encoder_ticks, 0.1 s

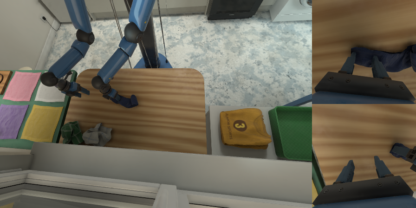R joints 21 17 85 11 -108 -30, 499 -331 230, -4 21 -98, -21 96 21, 60. L joints -41 36 41 0 -77 21, 490 -142 157, 0 0 -100, 34 94 0, 49. Torso joints 717. Base. Camera 812 276 1028, -31 -14 -94, -8 99 -12
2283,2236,3012,2170,824,1706,60,1580,2456,2518,2048,1170,2291,49,717,0,0,2048

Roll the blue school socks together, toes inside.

2283,2237,3011,2170,824,1706,60,1580,2462,2498,2048,1185,2291,49,717,0,0,2048
